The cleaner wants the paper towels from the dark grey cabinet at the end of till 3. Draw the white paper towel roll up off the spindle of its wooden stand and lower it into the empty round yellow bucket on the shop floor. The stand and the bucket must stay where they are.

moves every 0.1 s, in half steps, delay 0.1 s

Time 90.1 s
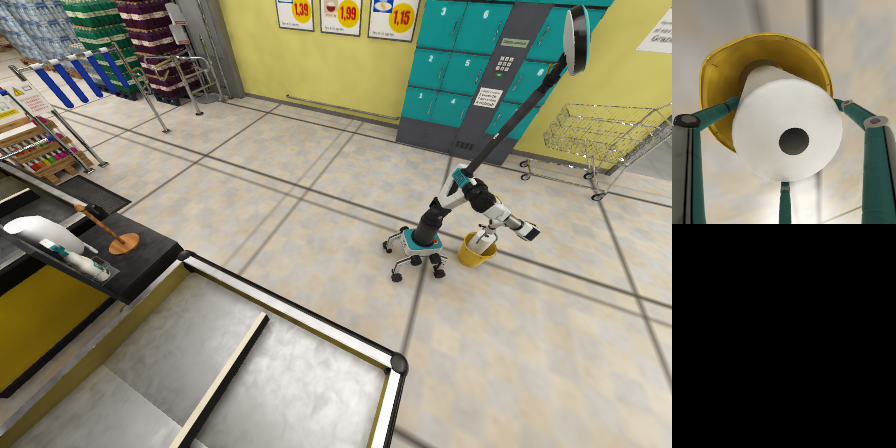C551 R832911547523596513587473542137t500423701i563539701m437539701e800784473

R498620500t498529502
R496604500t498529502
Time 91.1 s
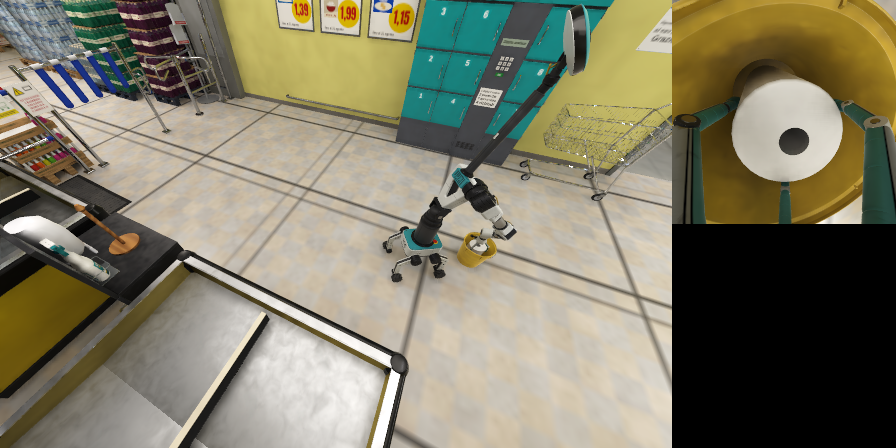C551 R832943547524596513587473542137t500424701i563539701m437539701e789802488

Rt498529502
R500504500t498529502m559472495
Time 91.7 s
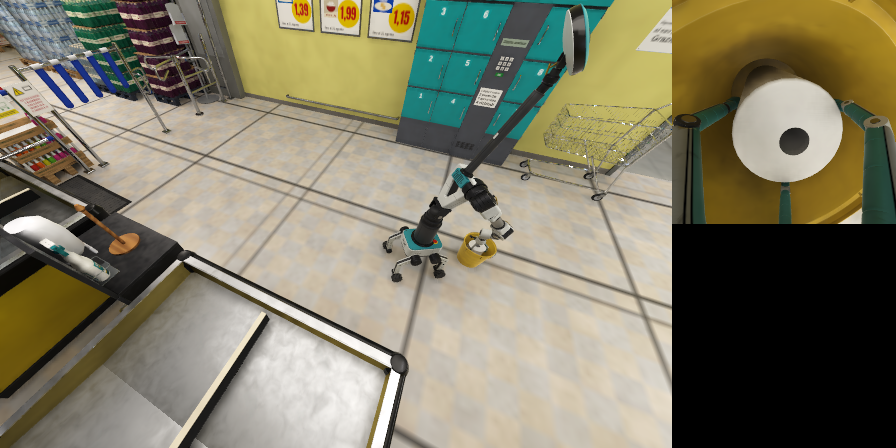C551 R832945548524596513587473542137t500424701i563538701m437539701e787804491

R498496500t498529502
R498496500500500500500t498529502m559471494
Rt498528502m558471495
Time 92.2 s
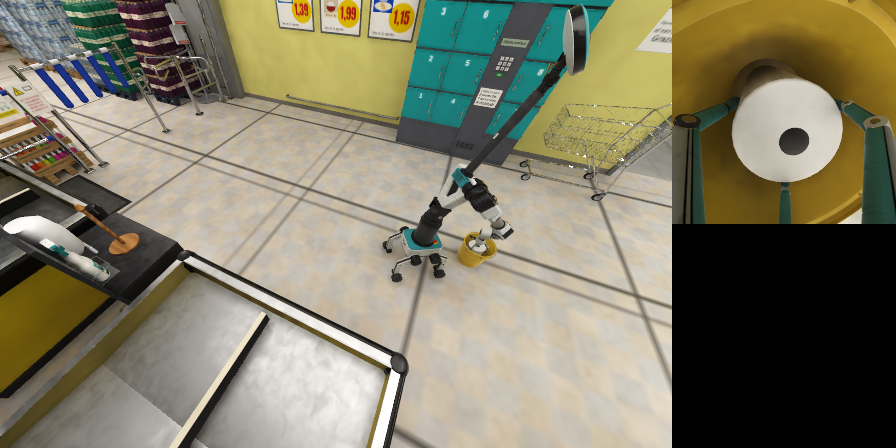C551 R832945548524596513587473542137t500424701i562539701m437539701e788804491

Rt498529502m559471495
Rt498529502
Rt498529502m558472495
Rt498529502
R498496500t498529502
Rt498529502
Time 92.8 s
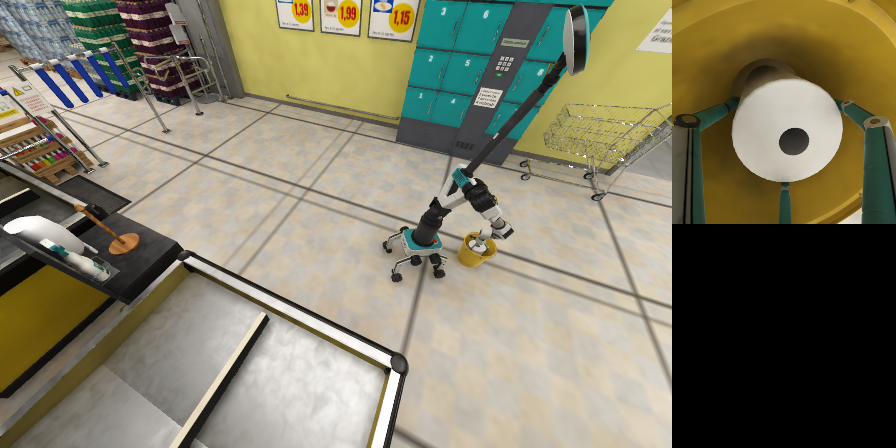C551 R832945548524596513587473542137t500424701i562539701m437539701e788804491

Rt498529502
Rt498529502
R498498500t499517502i467486501m536483501
R498500498t500503501i494498501m506497501
R498502498t500499500i501500500m499500500
Rt500499500i501501500m499501500
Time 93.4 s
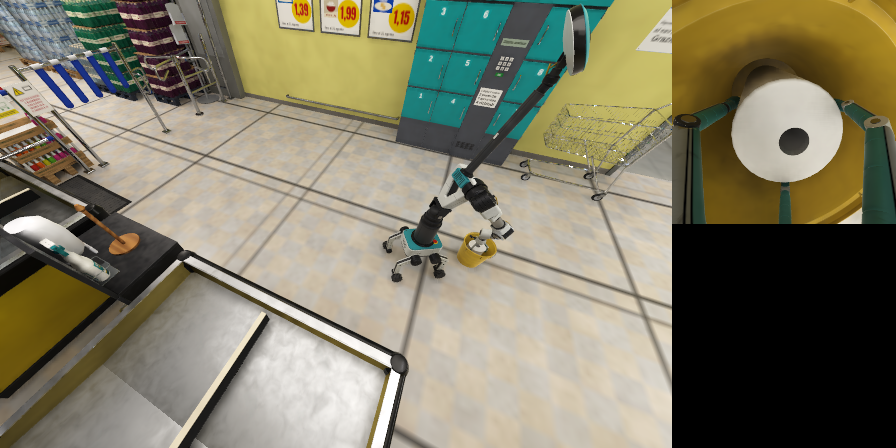C551 R832945547524596513587473542141t500422701i565540701m435540701e787804491

Rt500499500m499500500
R498498500t500498501i500501501m499501501
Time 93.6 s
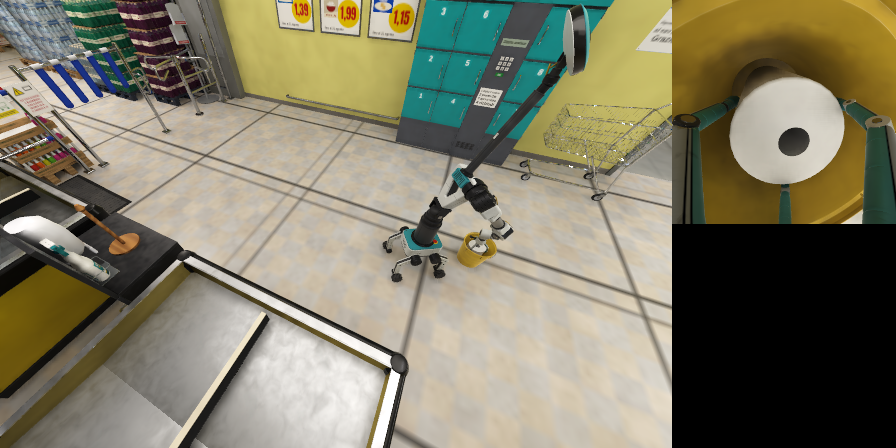C551 R832945547524596513587473542144t500421701i566541701m434541701e787804491

Rt500492500i507504500m492503500
Rt500483498i516507499m485507499
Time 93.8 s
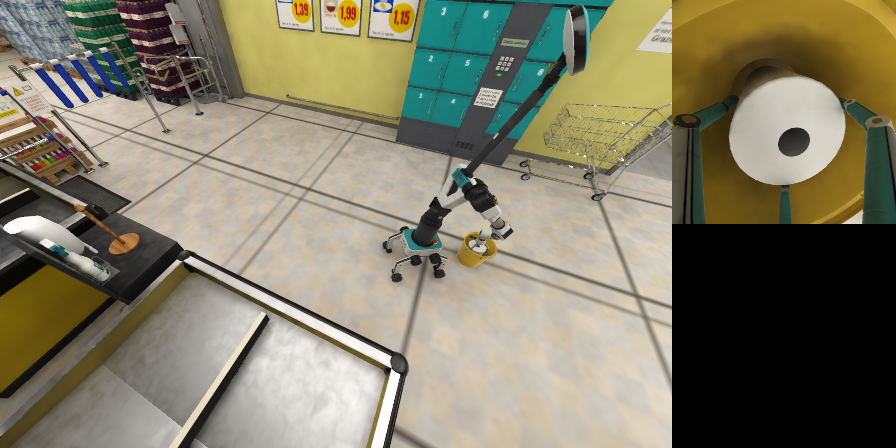C551 R832946547524596513587473542151t500417702i569543701m431543701e787804491

Rt500487498i517507498
Ri509503499m492503499
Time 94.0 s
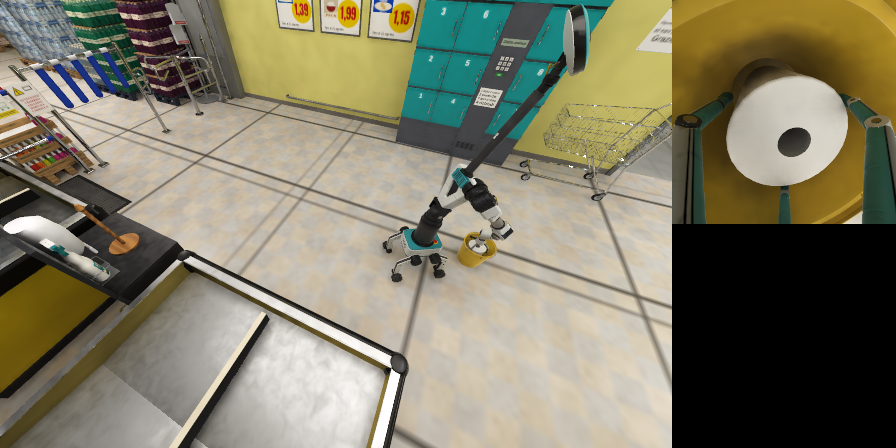C551 R832946547524596513587473542172t500407700i580547700m421547700e787804491

Ri501500500
hold
hold
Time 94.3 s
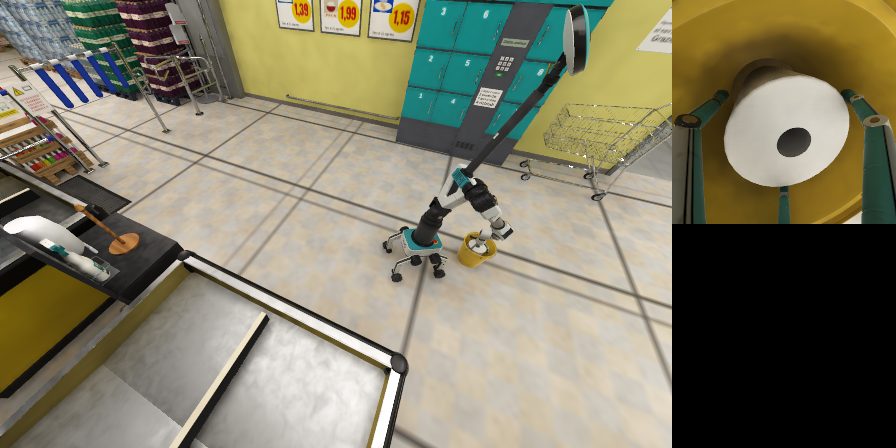C551 R832946547524596513587473542175t500404700i584549700m417548700e787804491

hold
hold
R498496500
hold
R498494500
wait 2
R498488500
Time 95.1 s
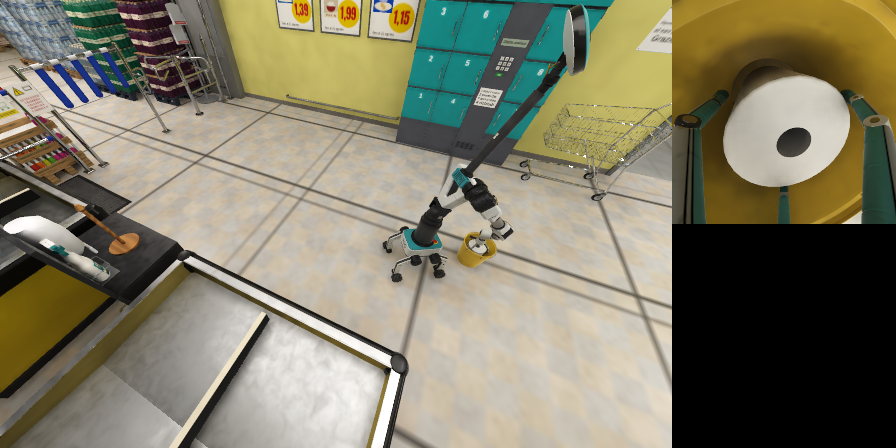C551 R832945547524596513587473542175t500404700i584549700m417548700e787804490

R496472498
R492446496
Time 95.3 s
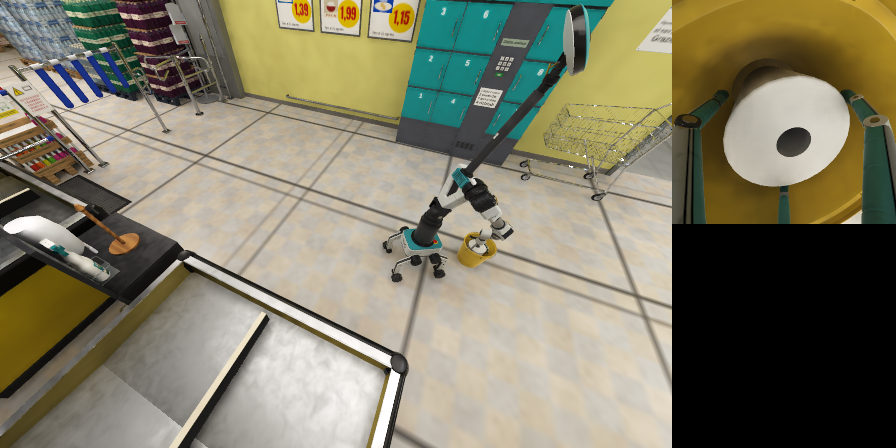C551 R832945547524596513587473542175t500404700i584549700m417548700e787804490

R488414494
R482388492500500500500
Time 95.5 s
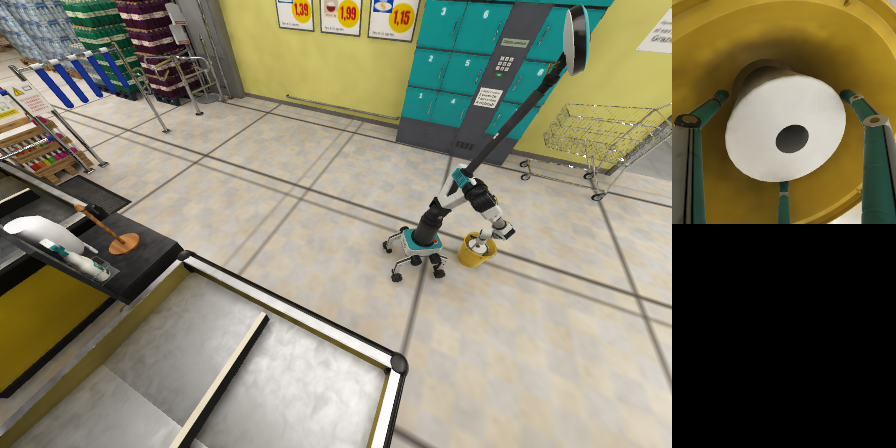C551 R831942547524596513587473542175t500404700i584549700m417548700e789802488

R478366490502500496500
R474356488504500492500
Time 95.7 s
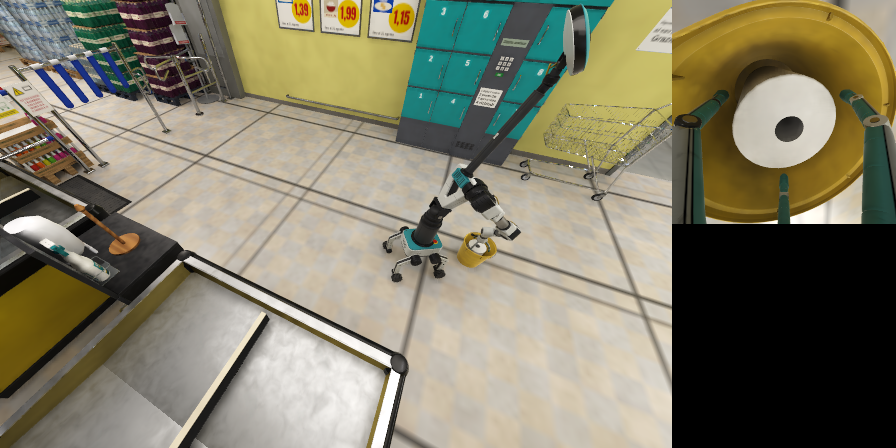C551 R830932546524596513586472542175t500404700i584549700m417548700e795793479

R472350488504500488500
R470352488506502484500
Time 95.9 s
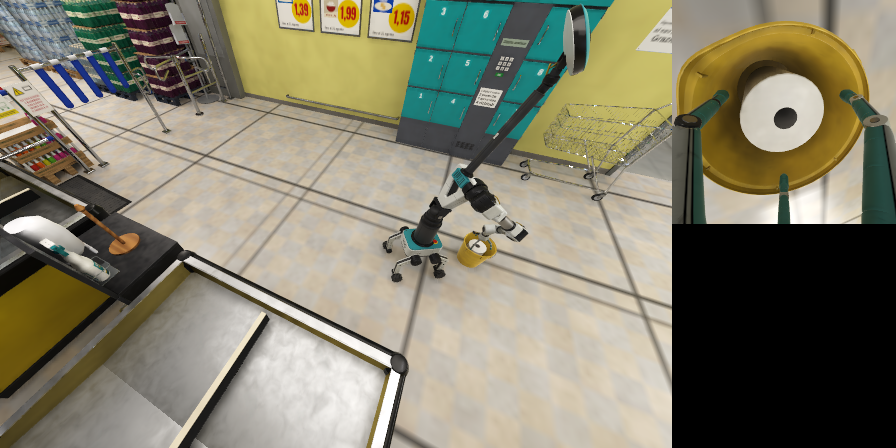C551 R829924546526596514586471542175t500404700i584549700m417548700e797790475

R468360488506502484500
R470376488506500484500
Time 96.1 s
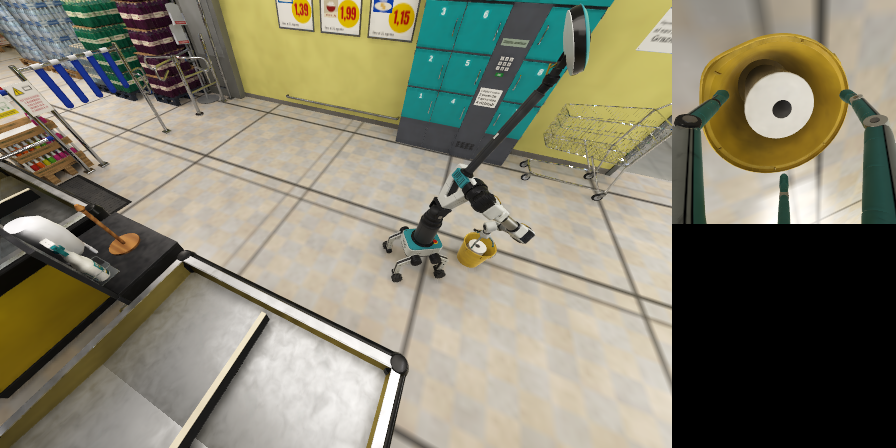C551 R827913545529594516585467541175t500404700i584549700m417548700e799784467

R474400490504500486500
R482428494
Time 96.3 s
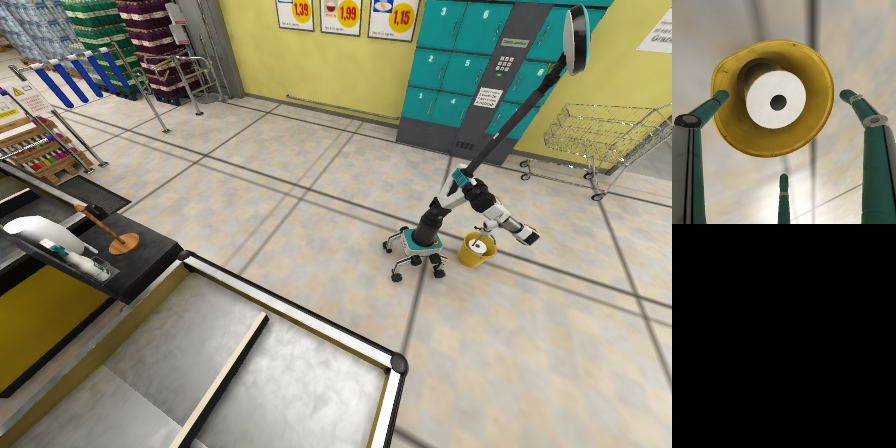C551 R825903544534593517583462540175t500404700i584549700m417548700e799780461

R488458496502500494500
hold
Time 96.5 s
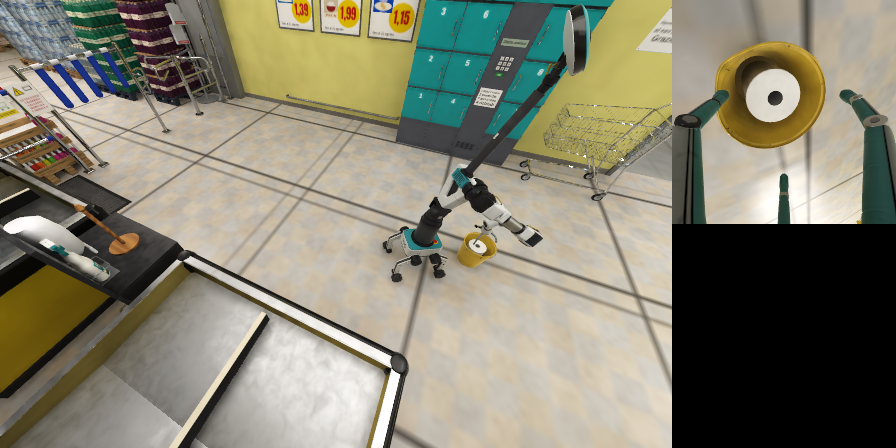C551 R823895543537591518582459540175t500404700i584549700m417548700e799777456

hold
R498496500
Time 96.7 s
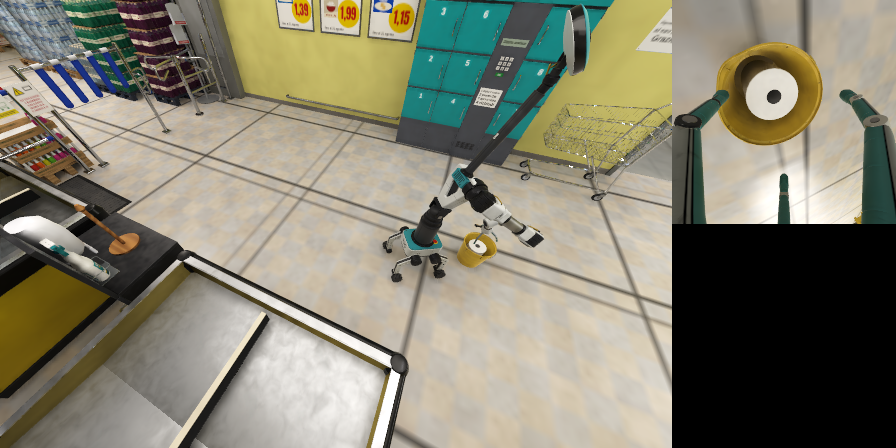C551 R823894543538591519582458540175t500404700i584549700m417548700e799777455

hold
hold
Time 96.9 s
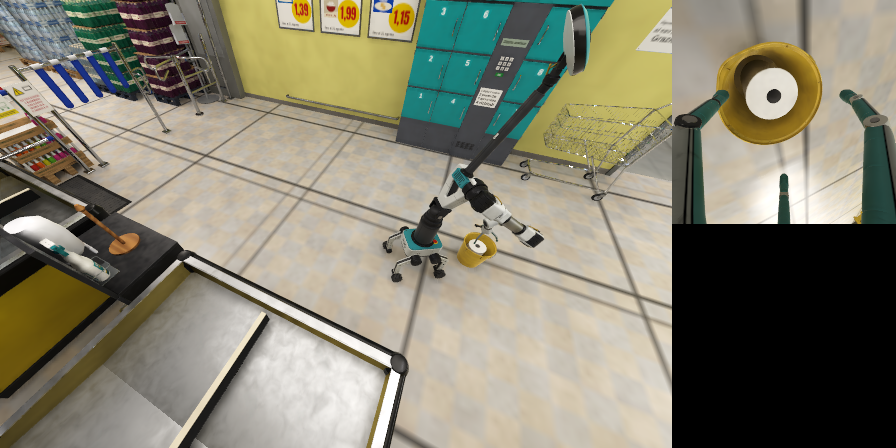C551 R823893543538591519582458540175t500404700i584549700m417548700e799777455

hold
hold
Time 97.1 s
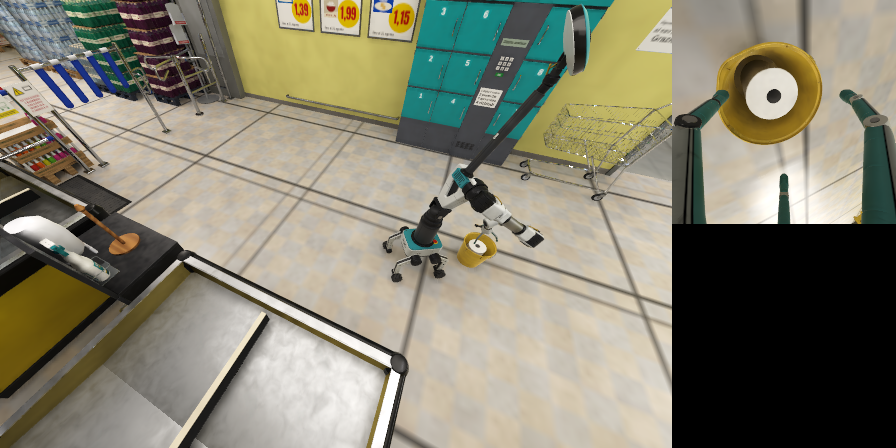C551 R823893543538591519582458540175t500404700i584549700m417548700e799777455

hold
hold
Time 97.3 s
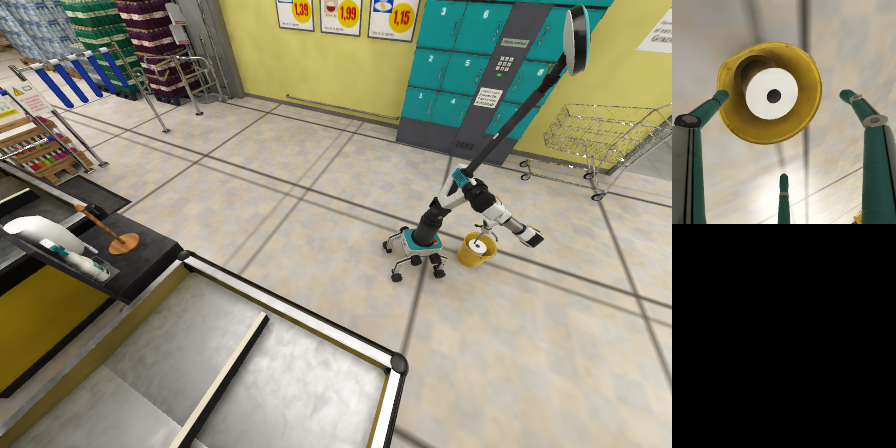C551 R823893543538591519582458540175t500404700i584549700m417548700e799777455

hold
hold
